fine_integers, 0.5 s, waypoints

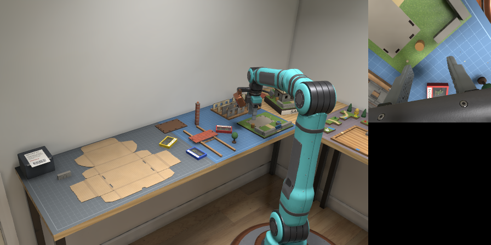R 552 -254 96, 0 0 -100, -86 50 0, 54. Base. Camera -553 1078 942, 69 -55 -47, -61 -79 3
55238,-25410,9576,-15635,27234,-66,5416,0,0,0

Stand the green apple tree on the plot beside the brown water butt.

51446,-10016,10074,-15632,27235,-66,5416,-2,4,-1
